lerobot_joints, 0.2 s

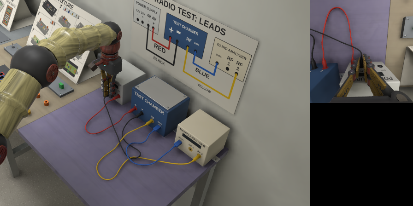R joints -25 45 14 51 1 70 22, 738 334 53, 0 1 -100, -5 100 1, 10. Torso joints 64. Camera 100 -492 918, 56 50 -66, 72 -69 9
{"j1.pos": -25.0, "j2.pos": 44.7, "j3.pos": 13.9, "j4.pos": 50.8, "j5.pos": 0.5, "j6.pos": 70.0, "j7.pos": 21.9, "grip.pos": 8, "t1.pos": 64.4}

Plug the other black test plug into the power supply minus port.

{"j1.pos": -25.1, "j2.pos": 44.8, "j3.pos": 13.9, "j4.pos": 50.7, "j5.pos": 0.5, "j6.pos": 70.1, "j7.pos": 21.9, "grip.pos": 15, "t1.pos": 64.4}
